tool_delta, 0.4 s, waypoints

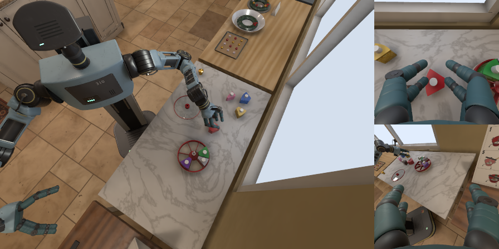R -453 647 -45, 83 53 19, 2 30 -95, 112, tips 19 -66 131, 19 66 131, -19 66 131, -19 -66 131. L 172 825 360, 56 75 -36, -53 -1 -85, 31, tips 19 24 131, 19 -24 131, -19 -23 131, -19 23 131. Base. Camera 946, 1 92 39, 100 -1 0

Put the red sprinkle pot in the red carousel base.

R500500500 L482492520507499494499i500501500m500501500r500500500
